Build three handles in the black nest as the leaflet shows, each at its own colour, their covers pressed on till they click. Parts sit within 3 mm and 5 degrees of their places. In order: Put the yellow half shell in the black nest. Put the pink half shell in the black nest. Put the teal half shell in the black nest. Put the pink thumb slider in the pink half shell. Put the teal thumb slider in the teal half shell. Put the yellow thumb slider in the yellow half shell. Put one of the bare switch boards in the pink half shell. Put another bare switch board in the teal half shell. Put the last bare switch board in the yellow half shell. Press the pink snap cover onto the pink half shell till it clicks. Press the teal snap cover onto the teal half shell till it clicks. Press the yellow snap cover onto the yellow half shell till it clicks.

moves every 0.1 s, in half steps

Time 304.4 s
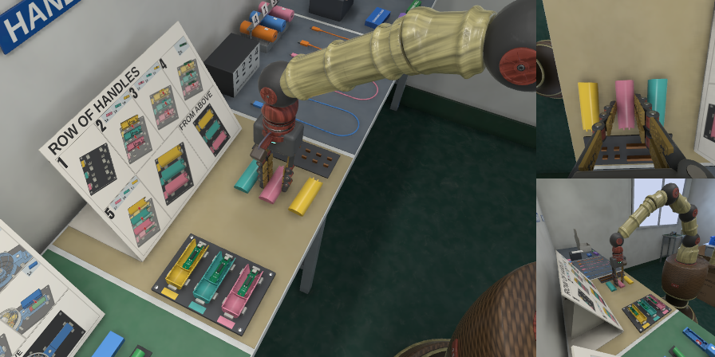C552 R506711415500600499411500545035e579582367

R501482496
R501464494502500502500
R495450477507500511500
R490448456512500518500
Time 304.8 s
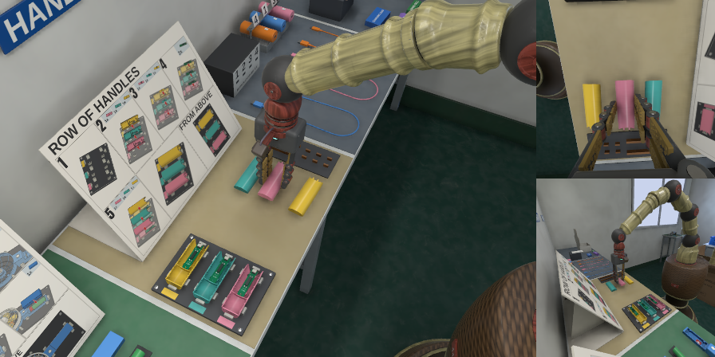C552 R506705413495600502411495546035e582578364

R482450425517500527500
R475458404516500532500
R471468391512498532500
R471476391508498527500
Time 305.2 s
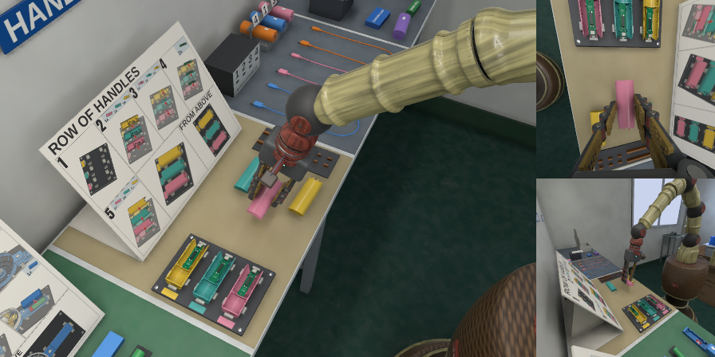C552 R500697393475596512414472543035e592567349

R471484389500498516500
R473488387493498505500
R473492389489498492500
R475498390486500482500
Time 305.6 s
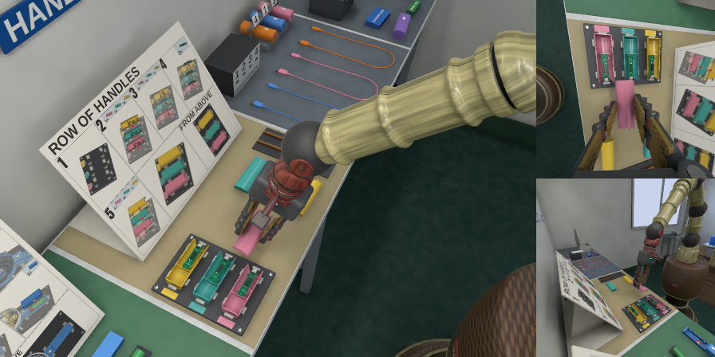C552 R496695373472595510415470543035e594564339

R476502394486500472500
R477506402484500468500
R483512419488500468500
R490516440492500473500
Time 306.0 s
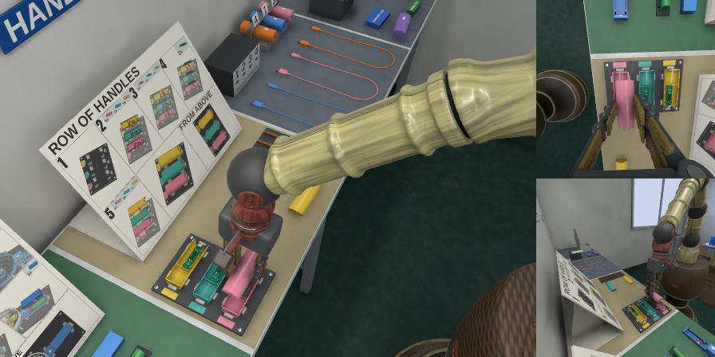C552 R491697353492600502411492545035e583569335

R496514467494500483500
R500512486
R502506498
hold
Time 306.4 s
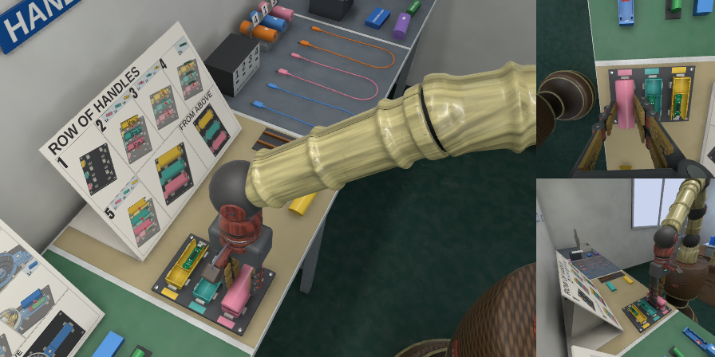C552 R490700348499600499411500545035e577572334

hold
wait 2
R501496504
R503496505
R503498505
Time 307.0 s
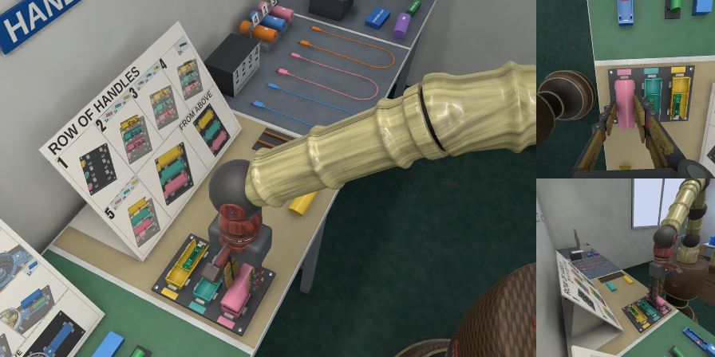C552 R490700349499600499411500545035e577572334

hold
hold
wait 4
R502506500
R502516500500500498500
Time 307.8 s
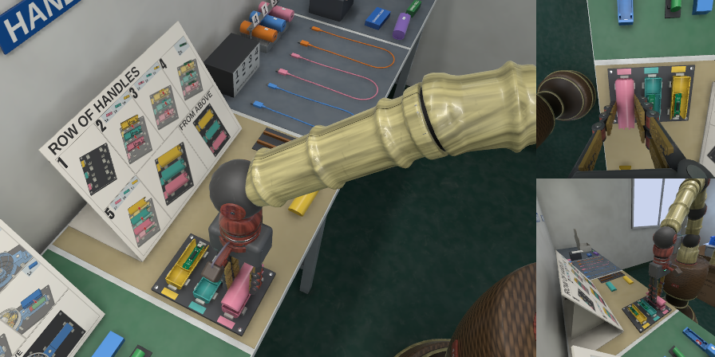C552 R490701349499600499411500545035e577573334

R502520500
R502516502
R502514502
R504516501500500502500
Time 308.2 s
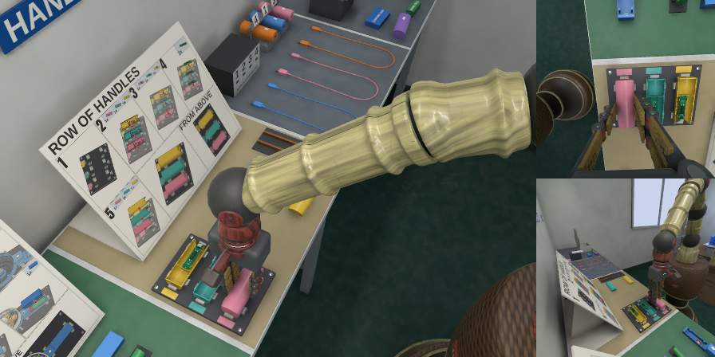C552 R490705349500600500411501545035e575574334

R504524501
R504532501
R502532500
hold
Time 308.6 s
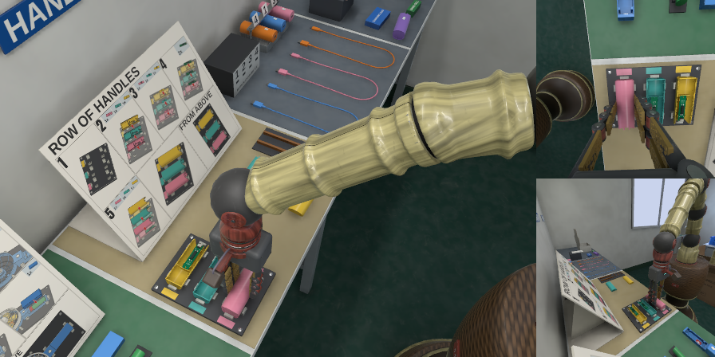C552 R490705349499600500411500545035e574575334

hold
R504516501
R504502501500500500511
R504500501
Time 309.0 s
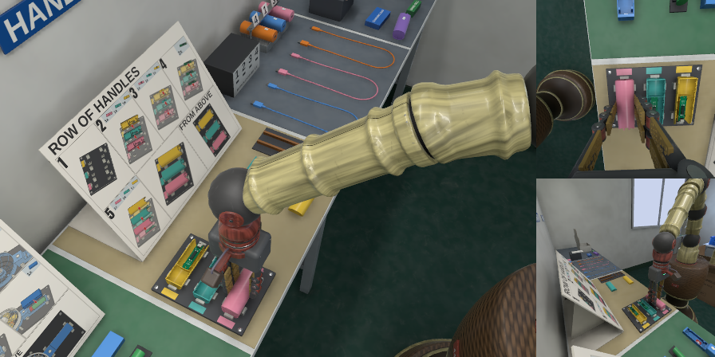C552 R490705349501600500411501545035e574575335

hold
hold
hold
hold
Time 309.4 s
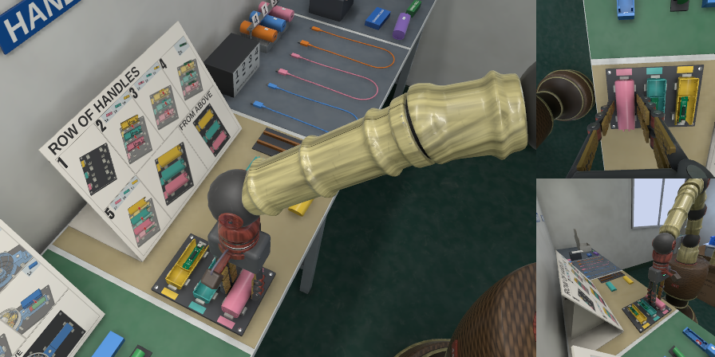C552 R490706349500600500411501545046e575575334

R504492501
R504480501
R502468502
R502462502
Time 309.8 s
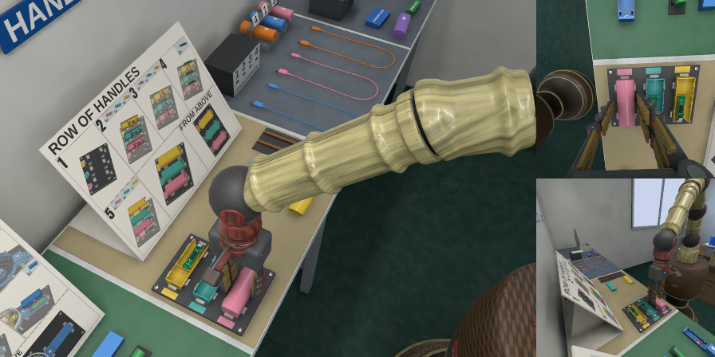C552 R490703349500600500411500545046e576573334

R502468502
R502478500
hold
hold
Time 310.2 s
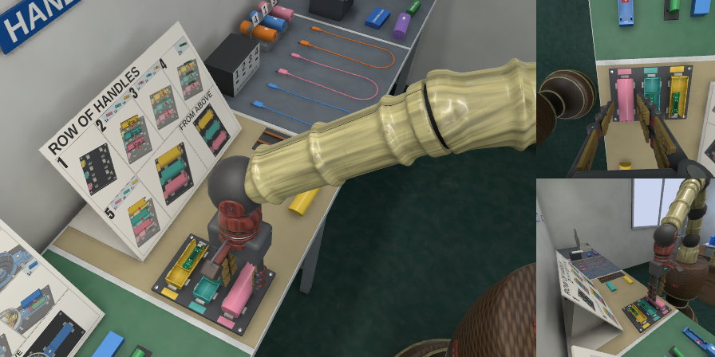C552 R490699349500600500411500545046e578572334

hold
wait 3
R502484502
R503472506500500502500
R503466523503500510500
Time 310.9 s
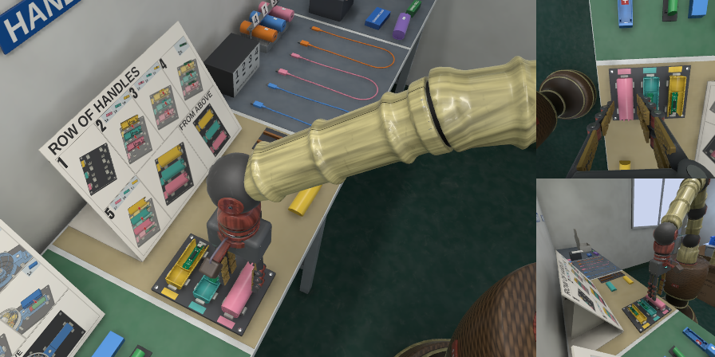C552 R490696349500600500411500545046e579571334

R504470543505500521500
R504476571508500531500
R503480593509500536500
R504488605513500536500
